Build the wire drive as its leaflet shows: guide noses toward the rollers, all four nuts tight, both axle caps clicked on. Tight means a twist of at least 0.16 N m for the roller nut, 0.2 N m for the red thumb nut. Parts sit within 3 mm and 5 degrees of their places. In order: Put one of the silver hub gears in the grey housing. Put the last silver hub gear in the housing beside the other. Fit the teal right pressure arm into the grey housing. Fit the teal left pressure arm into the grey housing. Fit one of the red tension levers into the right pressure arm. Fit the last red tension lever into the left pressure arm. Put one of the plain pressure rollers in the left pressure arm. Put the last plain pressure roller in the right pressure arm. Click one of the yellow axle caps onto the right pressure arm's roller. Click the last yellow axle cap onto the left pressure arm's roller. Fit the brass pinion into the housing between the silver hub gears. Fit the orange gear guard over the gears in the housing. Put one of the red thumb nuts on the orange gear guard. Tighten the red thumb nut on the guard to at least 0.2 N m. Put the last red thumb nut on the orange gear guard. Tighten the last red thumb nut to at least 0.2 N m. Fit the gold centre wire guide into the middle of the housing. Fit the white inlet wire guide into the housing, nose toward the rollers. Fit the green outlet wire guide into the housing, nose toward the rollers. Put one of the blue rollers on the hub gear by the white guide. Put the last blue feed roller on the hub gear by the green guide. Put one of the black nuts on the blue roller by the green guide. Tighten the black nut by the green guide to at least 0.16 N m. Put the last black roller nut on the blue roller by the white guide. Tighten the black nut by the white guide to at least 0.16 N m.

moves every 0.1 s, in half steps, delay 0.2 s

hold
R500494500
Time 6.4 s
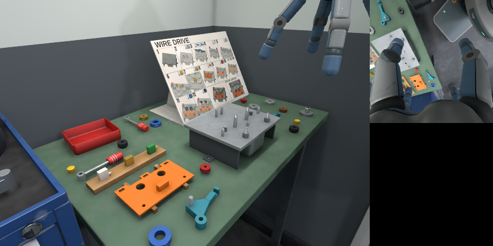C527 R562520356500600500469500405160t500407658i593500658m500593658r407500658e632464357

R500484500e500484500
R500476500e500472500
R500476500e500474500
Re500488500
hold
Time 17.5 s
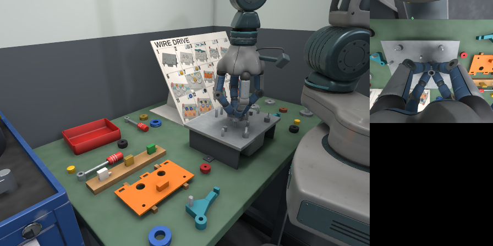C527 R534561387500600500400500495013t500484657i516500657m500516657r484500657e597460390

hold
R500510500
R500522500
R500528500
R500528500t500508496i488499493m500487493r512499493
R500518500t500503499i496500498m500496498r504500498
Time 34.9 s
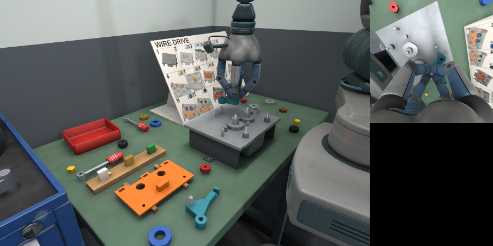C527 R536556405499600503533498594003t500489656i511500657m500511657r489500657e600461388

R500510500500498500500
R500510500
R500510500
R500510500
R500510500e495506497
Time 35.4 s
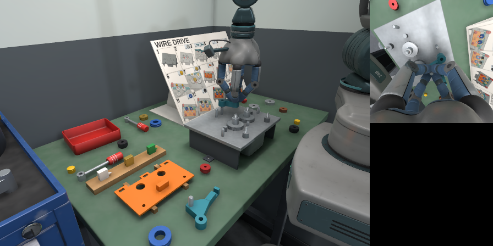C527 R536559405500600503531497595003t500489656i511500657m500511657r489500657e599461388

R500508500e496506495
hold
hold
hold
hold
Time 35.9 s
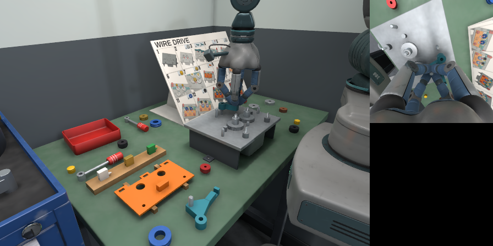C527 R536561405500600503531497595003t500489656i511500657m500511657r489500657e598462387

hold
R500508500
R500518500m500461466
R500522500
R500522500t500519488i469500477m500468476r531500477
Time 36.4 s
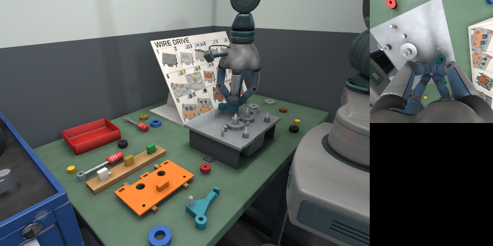C527 R536562405500600503531497595003t500489656i511500657m500511657r489500657e598462388

Rt500507497i489500494m500488494r512500494
R500504500t500499500i501500500m500501500r499500500
Rt500497500i503500500m500503500r497500500
R500502500t500495499i505500499m500505499r495500499
Rt500494499i506500499m500506499r494500499
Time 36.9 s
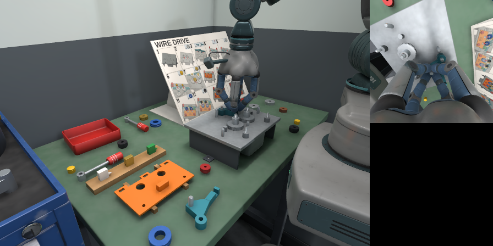C527 R536565405500600503531497595008t500487657i513500658m500514658r487500658e596462388

Rt500495500i507500500m500505500r495500500
Rt500498501i504500501
R500490500
R500474500t500500501
R495460491500496500500t500498500i502500500m500502500r498500500
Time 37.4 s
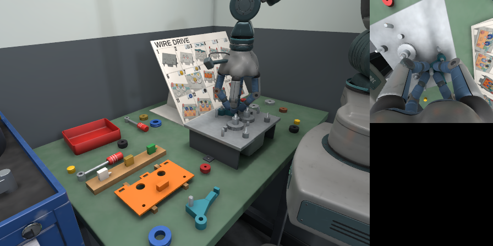C527 R537565405500600503531497595019t500481657i520500657m500519657r481500657e596462388

R488454473499490498500t500498500i501500500
R476458447500482497500
R466472422500474497500
R457490403499468498500
R452510394497464500500
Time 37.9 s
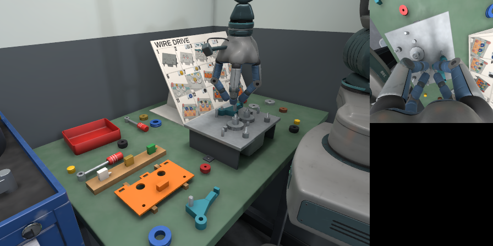C527 R533555397500600503522497598022t500479657i521500657m500521657r479500657e599461387

R451524389497462500500
R451528389497462500500e432514479
R451528389497462500500e428516474
R451530389497462500500e420512473
R450534391497462500500
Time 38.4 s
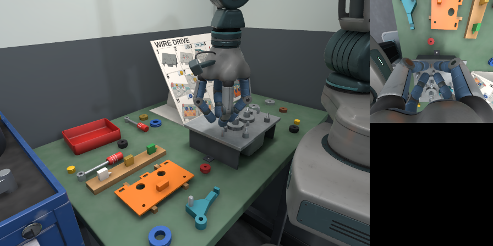C527 R521559370500600502489498599023t500479657i521500657m500521657r479500657e586462384

R451538392497462500500
R455540397496464501500
R457542403497466503500
R464536420498472501500
R476524447498482501500
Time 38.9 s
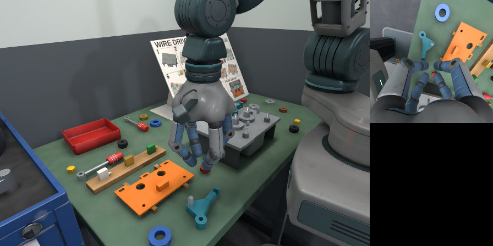C527 R508569342501600500457500590023t500479657i521500657m500521657r479500657e564467375

R487512472498490501500
R494506490
R497502497
hold
hold
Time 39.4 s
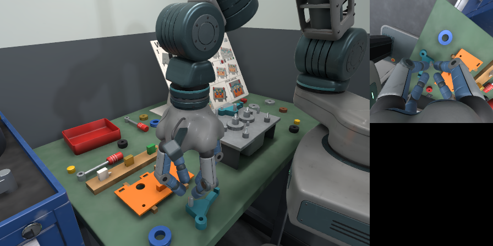C527 R504574332500600500446500584023t500479657i521500657m500521657r479500657e554472367

hold
hold
R500512500
R501526502
R501534502
R501534502
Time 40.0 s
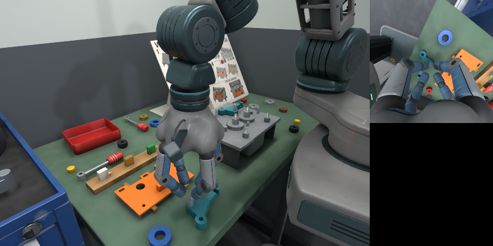C527 R504576332500600500446500584023t500479657i521500657m500521657r479500657e553472367

R500530500
R500526500t500505500i495500500m500496500r504500500
R500516500
Rt500505500i495500500m500496500r504500500
Rt500505500i495500500m500495500r504500500
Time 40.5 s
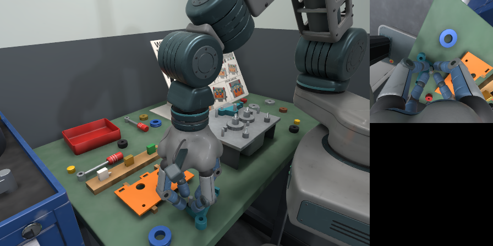C527 R504583332500600500446500584019t500482657i519500658m500519657r481500657e551474365

Rt500505500i495500500r504500500
Rt500505500i495500500m500495500r504500500
Rt500501500i497500500m500495500r505500500
Ri500500499m500501500r505500500
R500500500t500506497i491500496m500492496r507500497
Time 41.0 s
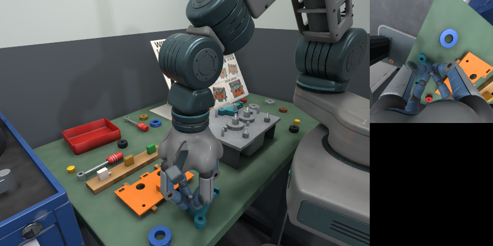C527 R504583332500600500446500584007t500488658i513500658m500514658r486500657e551475365

Rt500517491i476500486m500477486r521500487
Rt500522486i467500477m500469478r529500478
R500498500i469500478m500470479r528500479
R500484500t500520488
R501470502500498500500t500519488i470500479m500470479
R502462509500486500500
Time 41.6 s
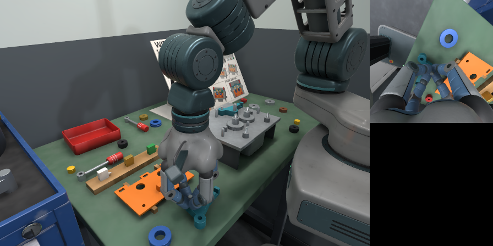C527 R504583332500600500446500584004t500490657i511500657m500513657r489500657e551475365

R507462520500472500500
R512460537500452500500t500522486i466500475m500466475r531500477
R518458550500432500500t500524484i463500471m500463472r534500473e542480535
R522456560502418499500t500526481i460500467m500460467r537500469
R522454563502414499500
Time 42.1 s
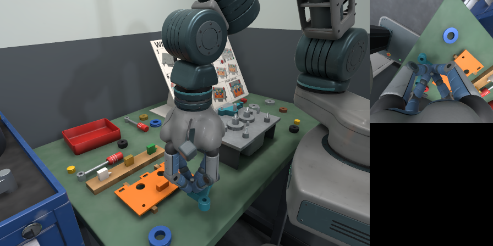C527 R506573337499600500427500568003t500490657i511500657m500512657r489500657e559469371

R520456564500412500500
R523460564500412500500t500526482
R524460563503412500500
R522462563503412500500
R522464563503412500500
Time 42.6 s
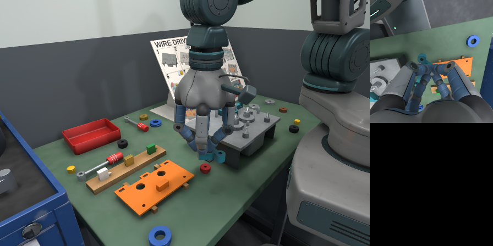C527 R511563352499600499400499505003t500490656i511500657m500512657r489500656e569464380

R523466564503410500500
R523468564504410502500
R522474563504412502500
R522484563504412502500
R522494563503412500500
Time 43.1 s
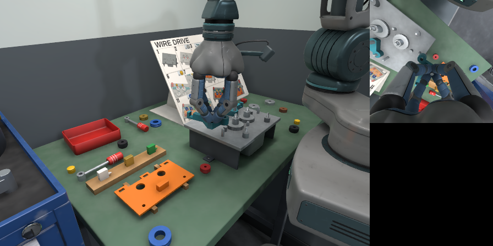C527 R518553370497600500432498426003t500491656i511500657m500512657r489500656e585460388

R522504563504412499500t500522485i461501467m501457465
R522512563504412499500
R522516560503416500500
R519516554503424500500i461501467m501457464r536501470
R514512541503442500500t500521485i461501467m501457464r536502470
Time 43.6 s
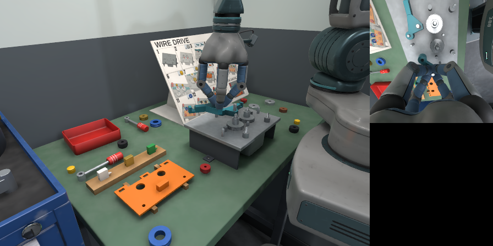C527 R523553385497600500497500400003t500493655i510500657m500515658r490500656e591460389

R508508525503462500500i461502467m501457464r536502470
R505504512503482500500i461502467m501457464r536502470
Rt500521486i461502467m501456464r536502470
Ri461502467m501456463r536502470
Ri461503467m501456463r536503470
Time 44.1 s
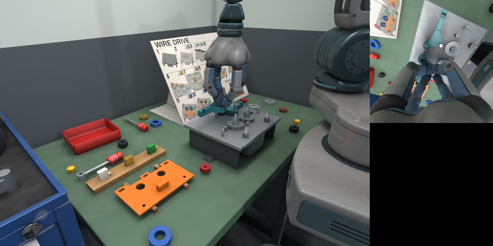C527 R526556394497600500541501409003t500493655i510500657m500515658r490500656e593460390

Ri461503467m501456463r536503470
Ri461503467m501456463r536503470
Rt500520486i461503467m501456462r536503470
Ri461503466m501456462r536503470
Ri461503467m501456462r536503470
R498500501497498500500t500520487i461503467m501456462r536504470
R498502504493496495500i461504466m501456461r536504470
R498502507492496494500i460504466m501456461r536504470
R497502505491498492500t500519487i460504466m501455461r536504470
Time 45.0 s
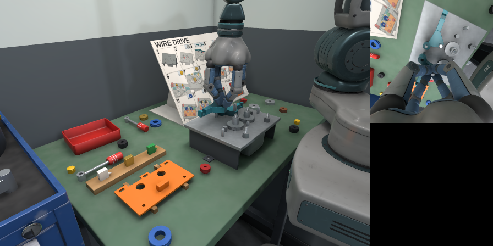C527 R526556394497600500541501409003t500493655i510500657m500515658r490500656e593460390

R500502503492498494500i460504466m501455461r536504470
R498500501t500519488i460504466m501455461r536504470
Ri460504466m501455460r536504470
Ri460504466m501455460r536504470
Ri460504466m501455460r536504470
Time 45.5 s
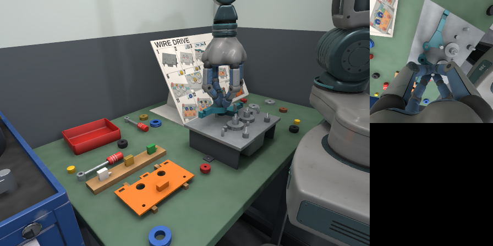C527 R526557395503600493543493410003t500493655i510500657m500515658r490500656e588461391

Rt500518488i460504466m501455460r536504470
Ri460504466m501455460r536505470
Ri460505466m501455460r536505471
Rt500518489i460505466m501455460r536505471
Ri460505466m501455459r536505470
R500502500i460505466m501455459r536505471
R503504500i460505466m501455459r535505471
R503506500t500517489i460505466m501455459r535505471
R500506500i460505466m501454459r535505471
R500508500i460505466m501454459r535505471
R500510500i460505466m501454458r535505471
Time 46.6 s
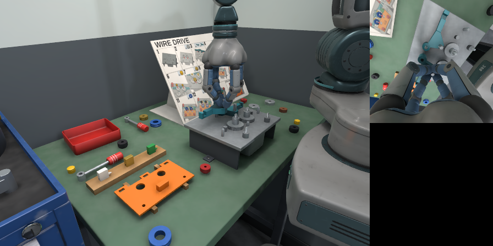C527 R526558395503600493543493410003t500493656i510500657m500514658r490500656e588461391

R500510500t501517490i460505466m501454458r535506471
R500510500i460505466m501454458r535506471
Rt501516490i460505466m501454458r535506471
R500502500i460506466m501454458r535506471
Ri460506466m501454457r535506471
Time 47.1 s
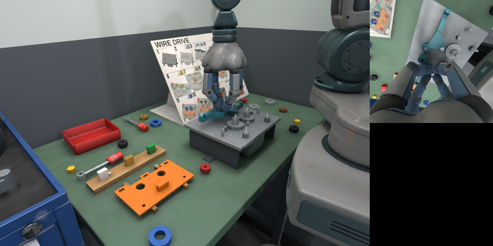C527 R526561395503600493543493410003t500492656i510500657m500514658r490500656e587461391

Ri460506466m501454457r535506471
Ri460506466m501454457r535506471
R500504500t501516491i461506466m501454457r535506471
R500514500i461506466m501454457r535506471
R502522499t501515491i460506466m501454457r535506471
R502522499i460506466m501454457r535506472
R500516500t500508496i477503486m501473482r519503488
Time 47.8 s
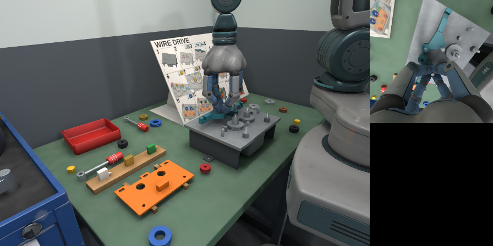C527 R526562395503600493543493410003t500492656i510500657m500514658r490500656e586461391

R500508500t500501500i501500500m500501500r501500500
Rt500498500i502500500m500502500r498500500
Rt500496500i504500500m500504500r496500500
Rt500491500i506500500m500505499r493500500
Rt500490500i507500499r492500500
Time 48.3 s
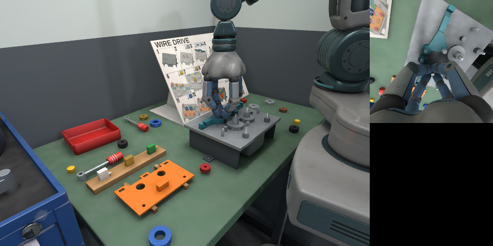C527 R526565395503600493543493410007t500491657i513500658m500517659r488500657e584461391

Rt500489501i504500500m500501499r491500501
R500498500t500492502m500499500r496500501
R500484500t500494502m500499500
R497470503t500503499i493500497m500492496r508500497
R484464509500502500500t500512495i484500492m500484492r517500492
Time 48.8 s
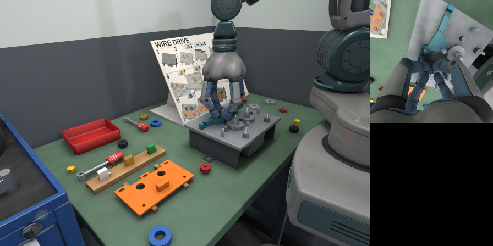C527 R526565395503600493543493410022t500480656i519500657m500521658r479500657e584461391

R463466515502504499500t500514494i482500490m500481490r519500490
R433478525502508499500t500506497i492500495m500492495r508500495
R408488533502512499500t500494502i506500501m500505501r494500502
R393504535502516499500t500489504i514500504m500512504r487500505e405526520
R385514531503516500500m500512505r487500505
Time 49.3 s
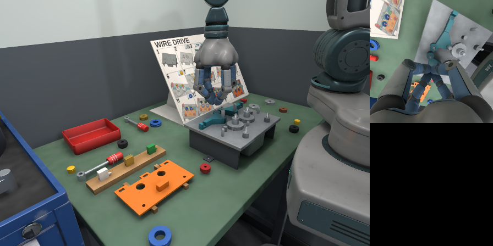C527 R519558398503600494540493409005t500487653i510500653m500511653r490500652e581461392

R384520530504516502500t500494502i509500503m500509503r491500503
R381520530505516503500
R381520530505516503500i502500501
R384520530505516503500
R384520530505516503500
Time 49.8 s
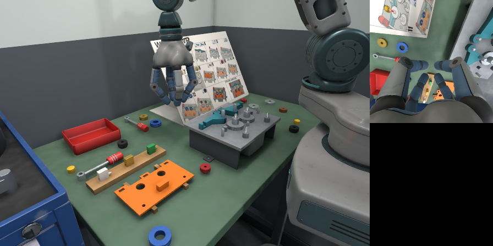C527 R487561407503600496526495404029t500476657i523500657m500524657r476500657e549472397

R384522533505516503500
R391530542504516505500
R402540554504514505500
R423548567503512503500
R444550570503510503500
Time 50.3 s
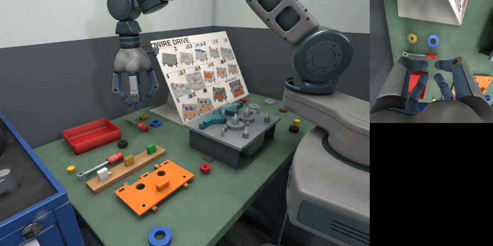C527 R460566415501600498514498401029t500476657i524500657m500524657r476500657e527483399

R466542560503508503500
R481528540
R493514519
R498504507501502502500
R500500503
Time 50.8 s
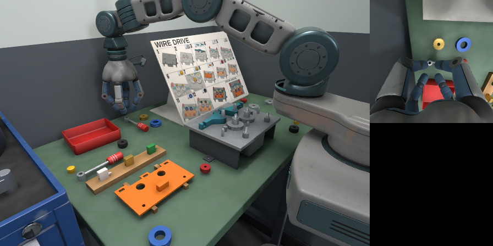C527 R448577430500600499506499400029t500476657i524500657m500524657r476500657e513498405

hold
hold
hold
hold
R500512500
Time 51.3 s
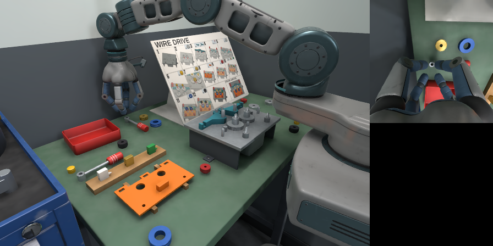C527 R447577431500600500505500400029t500476657i524500657m500524657r476500657e513499405

R502526499
R503534500e500518506
R503534500
R502530499
R500526500t500505500i495500500m500495500r504500500
R499514498
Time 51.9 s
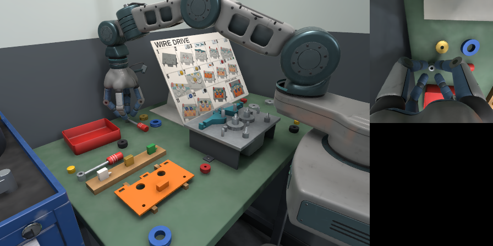C527 R447584431500600500505500400029t500476657i524500657m500524657r476500657e513502406

R500506500t500505500i495500500r504500500
Rt500505500i495500500m500495500r505500500
Rt500505500i495500500m500495500
Rt500505500i495500500m500495500r505500500
Rt500500499i500500499m500500499r505500500
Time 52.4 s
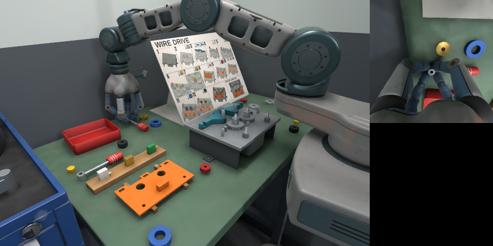C527 R447587431500600500505500400018t500482657i518500657m500519657r480500657e512503406

Rt500504498i494500497m500494497r505500498
Rt500512493i483500490m500482490r516500491
Rt500518490i473500484m500473484r524500484
R500490500t500514493i478500488m500478488r519500488
R500476500r519500488
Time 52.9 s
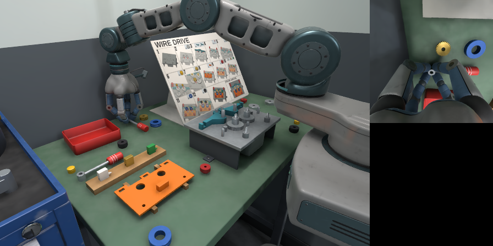C527 R447587431500600500505500400012t500485657i516500657m500516657r485500657e512503406

R499460493t500514493i478500488m500478488
R496446480i477500487m500477487r520500488
R496436461500502500500t500515492i477500486
R499432449500508500500i476500486m500476486r521500488
R515438453500522500500t500517490i474500483m500474483r524500485
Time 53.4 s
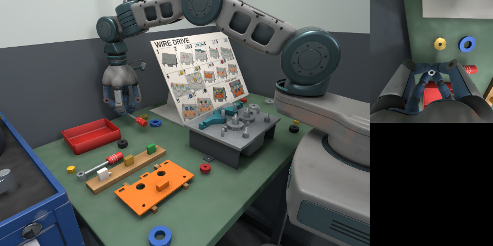C527 R447578429500600500505500400012t500486657i515500657m500516657r485500656e513499405

R543454467500538500500t500518489i471500481m500471481r526500483
R571470482500558500500
R594478491500574500500t500518490
R604480493499584498500e595442501
R610480494497588500500
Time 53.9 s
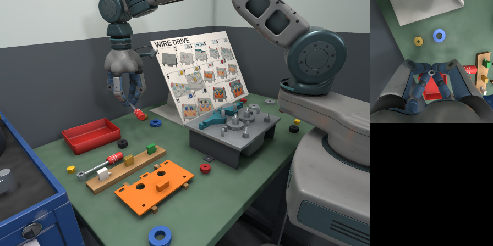C527 R460566419499600501465501406011t500486656i515500657m500516657r485500656e528482399

R611480495498590501500
R613480494498590501500
R611480493497590500500
R610482494497590500500
R610482494497590500500
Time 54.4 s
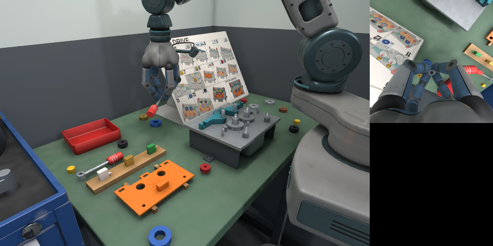C527 R485561418498600502412499453011t500486656i515500657m500516657r485500656e549470398

R610480494498590501500
R613482494498590501500
R611486493497590503500
R609492489497590503500
R608500485496590501500
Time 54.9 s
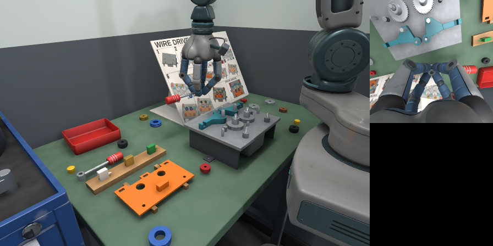C527 R517556416497600503408496539011t500486656i515500657m500516657r485500656e581461393

R608510482496590501500
R607516481496590501500e594502481
R600518482496584501500e588502483
R591516484496576501500e577500482
R569512486498560501500e560500484
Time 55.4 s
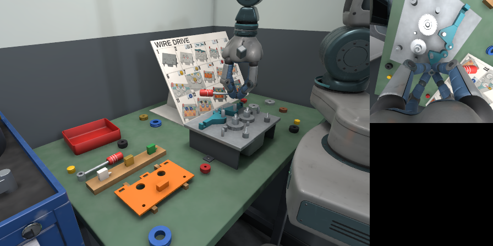C527 R542558411497600503457496590011t500486656i515500657m500516657r485500656e601460388

R546508490498540501500e536498483
R525504495497522500500e518498490
R512502498m501471481
Rt500517490i471500480m501471481
Rm501471481
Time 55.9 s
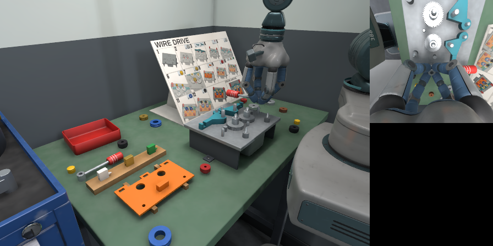C527 R555561409497600503495497600011t500486656i515500657m500516657r485500656e615460384

Rm501471481
Rm501471481
Rm501471481
Rm502471481
Rm502471481
Rm502471481
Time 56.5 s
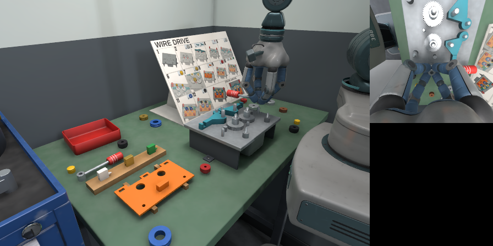C527 R555561409498600502495498600011t500486656i515500657m500516657r485500656e615460384

R500504500500504503500m502471481
R500508500500506506500m502471481
R500512500500504506500m502471481
R502512499t500517491m502471481
R500512500m502471481
R500510500m502471481
